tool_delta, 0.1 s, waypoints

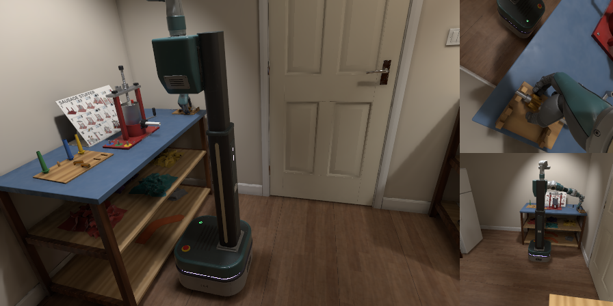R -337 552 1966, 15 86 48, -25 50 -83, 47, tips 15 16 125, 23 78 125, 6 78 125, -10 40 66, -21 39 59. Base. Camera 1349, -3 43 90, 100 7 0

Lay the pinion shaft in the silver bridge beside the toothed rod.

R499499501499500500490t500505500i500495500m500495500r500500500l499500500 B500500499
